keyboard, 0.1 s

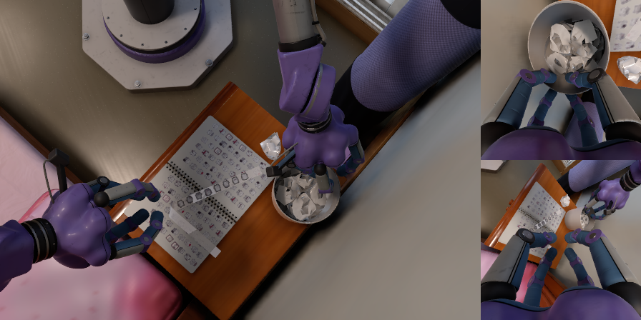R -170 793 47, 61 74 29, 62 -23 -75, 31, tips 0 -25 179, 25 0 179, 0 25 179, -25 0 179. L 172 933 129, 27 89 -37, -96 29 -2, 32, tips 0 26 179, 25 0 179, 0 -26 179, -26 0 179. Camera 1050, -1 99 16, 100 1 0

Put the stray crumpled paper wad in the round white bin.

R> x1 L> r1
